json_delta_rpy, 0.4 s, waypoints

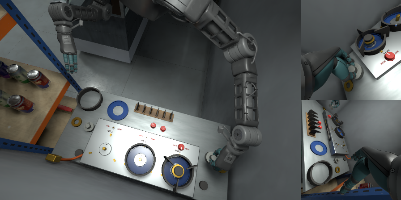R 432 -48 294, 40 2 -91, 30 94 15, 96, tips 15 -12 123, 21 106 124, 4 106 125, -13 107 122. L 233 759 170, -12 -5 -99, -91 -40 13, 19, tips 15 -29 124, 24 -63 126, 5 -63 125, -10 -43 56. Base. Camera 500 552 917, -31 -27 -91, -72 70 4

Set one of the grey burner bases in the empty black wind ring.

{"right": {"position": {"x": 0.2, "y": 0.1, "z": 0.2}}, "left": {"position": {"x": 34.7, "y": -84.8, "z": 9.1}, "rotation": {"roll": -0.4, "pitch": 0.2, "yaw": 15.2}, "grip": 0.04, "thumb": {"thumb_x": 4.5, "thumb_y": -33.8, "thumb_z": -14.2}, "index": {"index_x": -3.6, "index_y": 20.6, "index_z": -8.0}, "middle": {"middle_x": -0.1, "middle_y": 14.9, "middle_z": -6.9}, "ring": {"ring_x": -0.4, "ring_y": 0.2, "ring_z": 0.1}}}
